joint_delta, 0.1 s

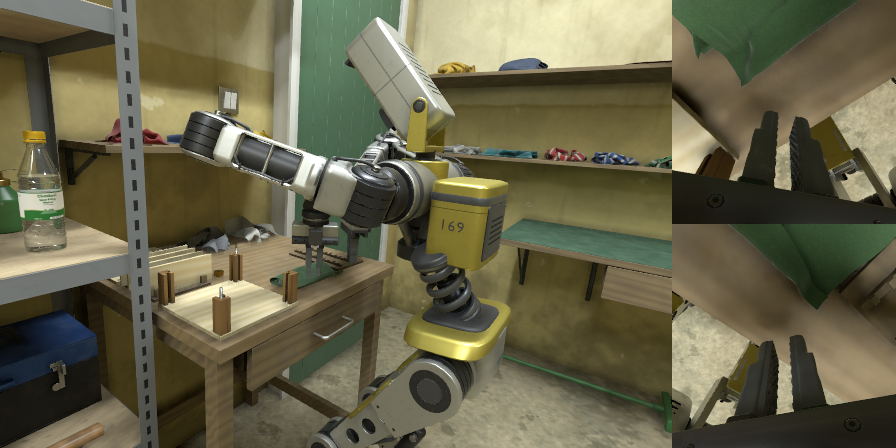R joints 108 25 -109 136 -87 70 57, 253 -65 860, 0 0 -100, 77 -64 0, 12. L joints 110 31 -113 138 -86 70 53, 260 94 861, -1 1 -100, -76 -65 0, 12. Torso joints 332. Base. Camera -298 791 1182, 57 -79 -22, -80 -59 6

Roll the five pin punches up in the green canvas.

R498501498493499500492511 L498500499494499500494511 B500500500
